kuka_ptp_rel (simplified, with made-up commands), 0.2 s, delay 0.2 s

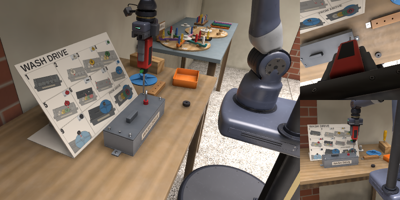R joints -22 25 82 0 73 22, 468 169 228, 1 0 -100, 0 -100 0, 42. Torso joints 495. Base. Camera 154 855 493, 33 -79 -51, -91 -41 4

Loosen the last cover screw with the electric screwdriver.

PTP_REL {A1 2.34, A2 -0.91, A3 -1.66, A4 0.01, A5 2.65, A6 -1.84}
GRIP(32.1)
